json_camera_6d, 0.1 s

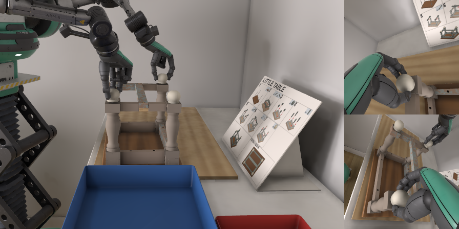R -172 -61 949, -4 96 27, 24 -25 94, 32, tips 15 23 124, 24 69 125, 7 71 125, -10 40 60, -21 40 54. L -37 -142 1252, -4 96 27, -84 11 -53, 32, tips 14 -22 124, 24 -70 125, 6 -69 125, -10 -40 59, -21 -40 54. Base. Camera 459, 4 -96 -27
{"right": {"position": [-0.172, -0.061, 0.949], "rotation": [-0.969, -0.105, 0.223, 0.243, -0.249, 0.938], "gripper": 0.032, "thumb": [0.015, 0.023, 0.124], "index": [0.024, 0.069, 0.125], "middle": [0.007, 0.071, 0.125], "ring": [-0.010, 0.040, 0.060], "little": [-0.021, 0.040, 0.054]}, "left": {"position": [-0.037, -0.142, 1.252], "rotation": [0.538, 0.249, -0.805, -0.842, 0.110, -0.529], "gripper": 0.032, "thumb": [0.014, -0.022, 0.124], "index": [0.024, -0.070, 0.125], "middle": [0.006, -0.069, 0.125], "ring": [-0.010, -0.040, 0.059], "little": [-0.021, -0.040, 0.054]}, "base": [0.000, 0.000, 0.000]}

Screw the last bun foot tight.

{"right": {"position": [-0.170, -0.064, 0.951], "rotation": [-0.794, -0.199, 0.574, 0.606, -0.198, 0.770], "gripper": 0.017, "thumb": [0.016, 0.035, 0.121], "index": [0.023, 0.064, 0.124], "middle": [0.006, 0.064, 0.123], "ring": [-0.010, 0.040, 0.058], "little": [-0.021, 0.040, 0.053]}, "left": {"position": [-0.035, -0.144, 1.251], "rotation": [0.168, 0.270, -0.948, -0.985, 0.005, -0.173], "gripper": 0.018, "thumb": [0.016, -0.036, 0.121], "index": [0.023, -0.062, 0.123], "middle": [0.006, -0.064, 0.123], "ring": [-0.010, -0.041, 0.057], "little": [-0.021, -0.040, 0.053]}, "base": [0.000, 0.000, 0.000]}
